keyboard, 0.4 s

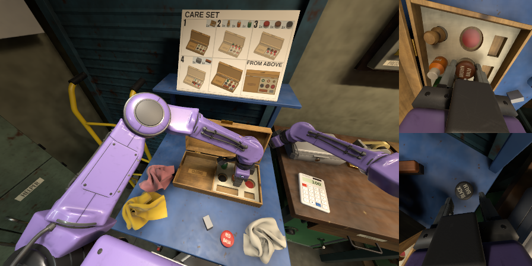R 369 551 485, -24 86 45, 88 0 47, 62. L 167 559 289, 0 100 0, -24 0 -97, 44. Base. Camera 1412, 0 69 72, 100 0 0

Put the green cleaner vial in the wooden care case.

L> f3 z15
